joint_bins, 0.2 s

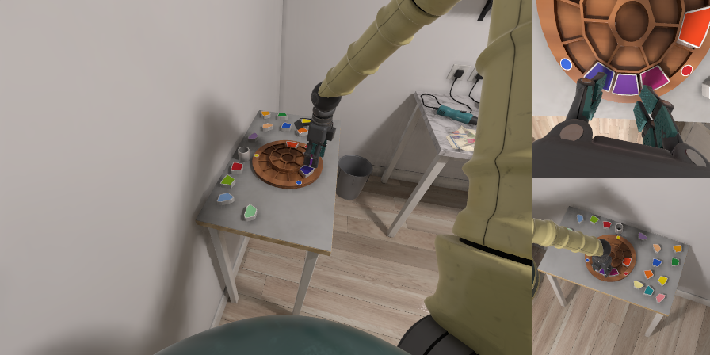R joints 142 23 -1 106 -29 -37 -35, 707 -395 64, 1 1 -100, 69 -72 0, 57. Torso joints 536. Base. Camera 128 -27 608, 68 -22 -70, -30 -95 0

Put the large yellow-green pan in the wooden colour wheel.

128 124 137 132 130 132 128 131 128 128 128 128
